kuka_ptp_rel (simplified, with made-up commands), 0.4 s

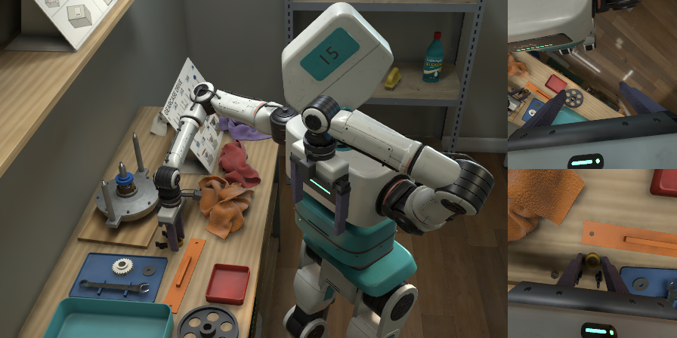R joints 85 78 -109 110 81 -69 84, 373 -400 13, 0 0 -100, 76 65 0, 48. L joints 156 36 -104 107 -33 101 -110, 271 139 447, 0 0 -100, 0 100 0, 128. Torso joints 392. Base. Camera 951 866 1330, -46 -65 -61, -80 60 -4

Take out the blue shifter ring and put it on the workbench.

R: PTP_REL {A1 3.41, A2 2.42, A3 3.47, A4 1.72, A5 2.95, A6 -6.25, A7 -1.77}
R: GRIP(71.9)
L: PTP_REL {A1 -0.02, A2 -0.05, A3 -0.01, A4 -0.03, A5 -0.01, A6 -0.02, A7 0.00}
